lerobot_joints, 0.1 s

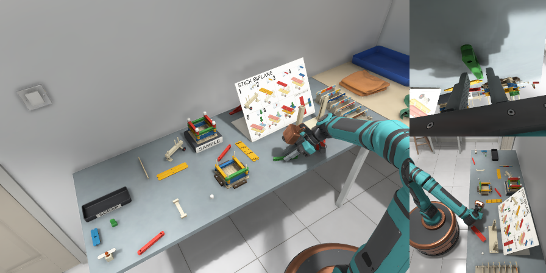R joints 52 -2 127 51 70 -120, 492 -282 25, 54 50 -68, -68 73 0, 28. Base. Camera 214 519 902, 51 -53 -67, -77 -63 -9
{"j1.pos": 51.7, "j2.pos": -2.0, "j3.pos": 127.0, "j4.pos": 51.2, "j5.pos": 69.9, "j6.pos": -119.7, "grip.pos": 26, "forward.pos": 0.0, "left.pos": 0.0, "turn_left.pos": 0.0}

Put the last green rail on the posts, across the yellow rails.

{"j1.pos": 51.3, "j2.pos": -1.7, "j3.pos": 127.5, "j4.pos": 51.6, "j5.pos": 69.1, "j6.pos": -120.2, "grip.pos": 26, "forward.pos": 0.2, "left.pos": 0.1, "turn_left.pos": 0.0}
